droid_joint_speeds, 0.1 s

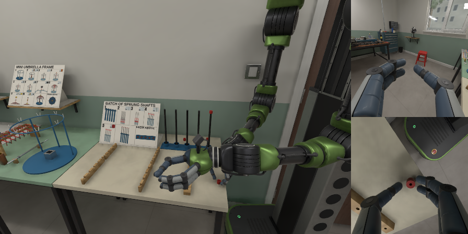R joints -52 0 79 -40 -83 -82, 364 24 744, 0 0 -100, -77 64 0, 29, tips 0 -24 145, 12 22 147, -12 23 146. L joints 12 -12 109 66 -25 26, 604 332 1045, 87 49 -8, 49 -87 -3, 16, tips 0 17 146, 12 -16 147, -12 -16 146. Torso joints 699. Base. Camera 562 679 1364, 1 -92 -40, -100 -1 -2

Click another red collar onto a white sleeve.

[0.01, -0.02, -0.01, 0.00, 0.02, 0.01, 0.83, 0.000, 0.013, 0.000, 0.000, -0.015, 0.000, 0.000, -0.014, 0.000, 0.00, 0.00, 0.00, 0.00, 0.00, 0.00, 0.87, 0.000, 0.000, 0.000, 0.000, 0.000, 0.000, 0.000, 0.000, 0.000, 0.000, 0.000, 0.000, 0.00]
